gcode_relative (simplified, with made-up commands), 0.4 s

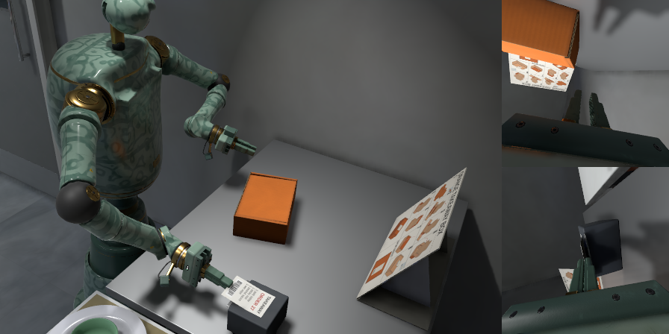R 502 -439 89, 94 -31 -17, -16 5 -99, 0. L 448 138 142, 95 0 -30, -1 100 -1, 16. Base. Camera 675 -1262 980, -13 83 -54, 98 20 6

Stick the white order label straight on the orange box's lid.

T1 G91 G1 X-14.1 Y4.5 Z36.6 A0.0 B0.0 C0.0 S0.0
